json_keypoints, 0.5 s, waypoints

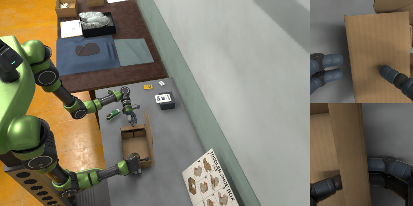R 472 -105 4, 17 -2 -99, -10 -99 1, 5, tips 0 -9 126, 12 12 129, -12 13 129. L 501 169 92, 18 -65 -73, -26 -75 61, 48, tips 0 33 129, 12 -32 130, -12 -32 131. Base. Camera 375 -738 1444, 18 61 -77, 97 -25 3
{"right": {"points": [451.6, -102.0, 122.5, 473.2, -92.2, 4.2, 470.7, -117.0, 4.3], "thumb": [0.0, -9.5, 125.6], "index": [11.5, 12.4, 128.8], "middle": [-11.5, 12.7, 128.9]}, "left": {"points": [479.5, 247.8, 180.5, 492.6, 143.8, 112.8, 510.0, 194.9, 71.8], "thumb": [0.0, 32.6, 129.1], "index": [11.5, -32.2, 130.5], "middle": [-11.5, -32.4, 130.6]}, "base": [0.0, 0.0, 0.000]}

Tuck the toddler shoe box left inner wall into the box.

{"right": {"points": [450.4, -102.0, 116.4, 472.2, -94.0, -1.7, 470.2, -113.9, -1.7], "thumb": [0.0, -6.8, 123.7], "index": [11.5, 7.4, 127.1], "middle": [-11.5, 7.1, 126.9]}, "left": {"points": [474.6, 175.3, 184.8, 484.1, 82.8, 101.5, 496.1, 140.8, 66.8], "thumb": [0.0, 32.9, 129.3], "index": [11.5, -32.4, 130.6], "middle": [-11.5, -32.7, 130.8]}}
